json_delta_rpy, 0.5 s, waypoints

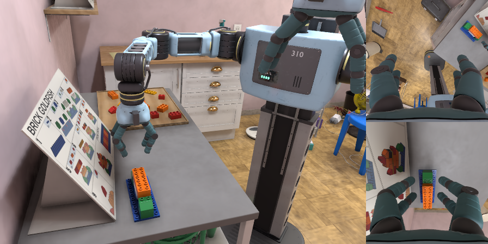R 569 -220 117, 1 2 -100, -83 56 0, 44, tips 19 -30 131, 19 30 130, -19 30 131, -19 -30 131. L 560 166 406, 0 0 -100, 0 -100 0, 112, tips 19 66 131, 19 -66 131, -19 -66 131, -19 66 131. Base. Camera 997 248 511, -72 -52 -45, -60 80 4

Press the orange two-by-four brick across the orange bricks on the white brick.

{"right": {"position": {"x": -119.3, "y": -175.8, "z": 13.4}, "rotation": {"roll": -0.2, "pitch": 0.6, "yaw": 5.1}, "grip": 0.40, "thumb": {"thumb_x": 0.0, "thumb_y": 0.3, "thumb_z": -0.4}, "index": {"index_x": 0.0, "index_y": -0.1, "index_z": 0.0}, "middle": {"middle_x": 0.0, "middle_y": 0.0, "middle_z": 0.1}}, "left": {"position": {"x": -0.6, "y": -1.8, "z": 0.4}, "rotation": {"roll": 0.1, "pitch": 0.0, "yaw": 0.0}}, "base": {"forward": 0.1, "left": 0.0, "turn_left": 0.0}}
